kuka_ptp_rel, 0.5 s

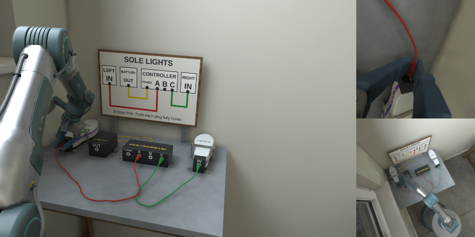R joints -15 47 79 36 49 -3, 671 282 41, 4 47 -88, 8 88 47, 13. Torso joints 133. Base. Camera -212 -285 521, 94 9 -34, 12 -99 6

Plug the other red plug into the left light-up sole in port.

PTP_REL {A1 0.12, A2 -3.12, A3 3.19, A4 0.13, A5 -2.28, A6 3.91}
GRIP(19.2)
